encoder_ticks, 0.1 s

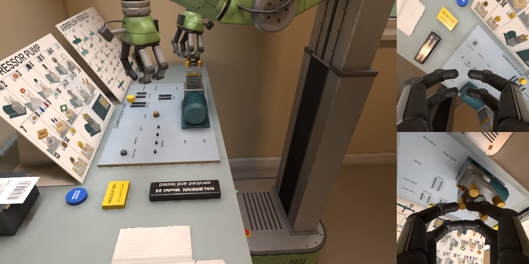R joints -24 -45 67 87 145 114 42, 394 -47 996, 23 15 -96, -56 83 0, 10, tips 18 -13 130, 18 13 130, -18 5 129, -18 -5 128. L joints 6 -12 63 64 116 153 -119, 490 239 1034, 0 0 -100, 65 -76 0, 15, tips 19 15 131, 18 -16 131, -18 -15 130, -18 15 130. Torso joints 847. Base. Camera 390 846 1278, -4 -83 -55, -100 5 0
1780,1536,2811,3038,3701,3344,2530,10,18,-13,130,18,13,130,-18,5,129,-18,-5,128,2112,1910,2767,2771,3367,3784,691,15,19,15,131,18,-16,131,-18,-15,130,-18,15,130,847,0,0,2048

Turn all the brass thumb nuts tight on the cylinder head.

1753,1548,2794,3050,3646,3354,2694,0,19,5,117,18,-16,109,-18,-19,109,-18,19,109,2112,1911,2767,2771,3367,3784,691,15,19,15,131,18,-16,131,-18,-15,130,-18,15,130,848,0,0,2048
